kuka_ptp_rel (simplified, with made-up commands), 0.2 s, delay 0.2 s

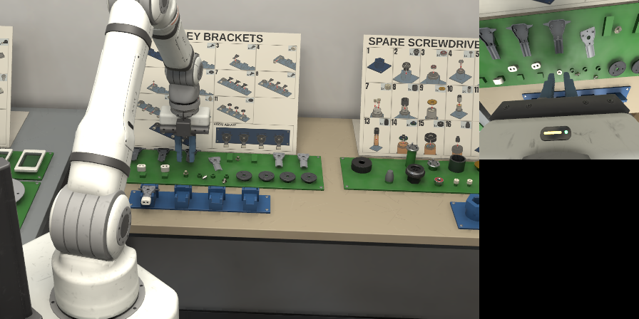R joints -31 38 103 0 39 -11, 522 279 54, 1 0 -100, 68 -74 0, 18. Torso joints 480. Base. Camera -545 -913 1024, 62 59 -52, 70 -71 2

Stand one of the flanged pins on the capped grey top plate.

PTP_REL {A1 0.00, A2 1.32, A3 0.14, A4 -0.01, A5 -1.48, A6 0.01}
